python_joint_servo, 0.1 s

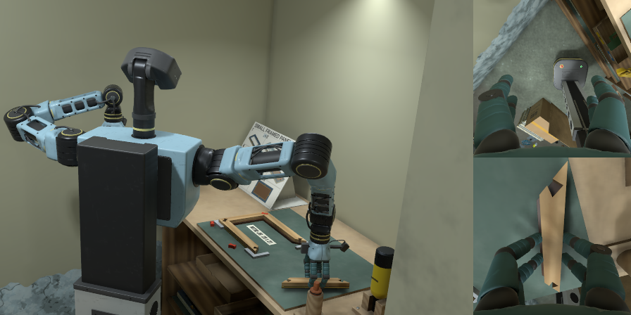R joints 41 124 -90 124 -90 41 -21, 184 -508 37, 0 0 -100, -93 -36 0, 25, tips 19 -20 131, 19 21 131, -19 21 131, -19 -21 131. L joints 94 72 -70 133 -72 106 -26, 333 239 280, 0 0 -100, 0 -100 0, 112, tips 19 66 131, 19 -66 131, -19 -66 131, -19 66 131. Torso joints 721. Base. Camera -1313 -617 886, 92 23 -30, 26 -96 6
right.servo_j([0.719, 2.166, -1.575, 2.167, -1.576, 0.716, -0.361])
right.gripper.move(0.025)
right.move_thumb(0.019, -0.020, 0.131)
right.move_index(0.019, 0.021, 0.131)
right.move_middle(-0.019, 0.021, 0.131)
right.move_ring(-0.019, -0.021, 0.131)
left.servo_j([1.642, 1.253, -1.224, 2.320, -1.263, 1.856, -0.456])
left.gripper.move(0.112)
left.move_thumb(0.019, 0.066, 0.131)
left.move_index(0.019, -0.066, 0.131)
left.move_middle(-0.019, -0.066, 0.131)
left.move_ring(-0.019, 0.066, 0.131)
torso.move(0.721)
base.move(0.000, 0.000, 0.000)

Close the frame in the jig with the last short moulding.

right.servo_j([0.731, 2.198, -1.466, 2.226, -1.537, 0.817, -0.353])
right.gripper.move(0.009)
right.move_thumb(0.019, 0.001, 0.121)
right.move_index(0.019, -0.011, 0.115)
right.move_middle(-0.019, -0.010, 0.115)
right.move_ring(-0.019, 0.010, 0.116)
left.servo_j([1.642, 1.253, -1.224, 2.319, -1.263, 1.855, -0.457])
